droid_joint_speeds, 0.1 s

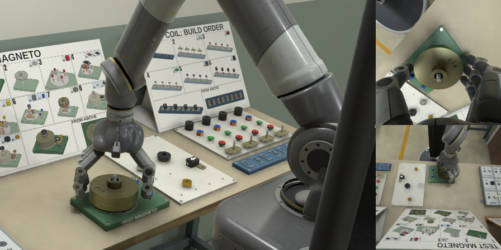R joints -21 35 -18 115 9 37 -64, 542 50 51, 1 0 -100, 71 71 0, 124, tips 0 -75 176, 30 73 178, 0 73 178, -30 72 178. Torso joints 789. Camera -412 871 778, 62 -68 -40, -70 -71 11

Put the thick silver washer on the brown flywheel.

[-0.05, -0.13, -0.05, 0.02, -0.10, 0.13, 0.02, 0.18, 0.000, 0.000, 0.000, 0.000, 0.000, 0.000, 0.000, 0.000, 0.000, 0.000, 0.000, 0.000, 0.000]
